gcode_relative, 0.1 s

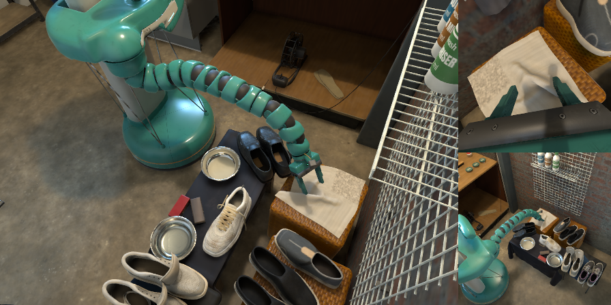R 908 -201 70, 54 -28 -79, -48 -88 -1, 71. Camera 934 -781 1094, -31 47 -83, 88 47 -7

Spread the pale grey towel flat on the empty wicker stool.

G91 G1 X-11.1 Y-13.4 Z-4.7 A1.0 B1.8 C0.3 S66.2
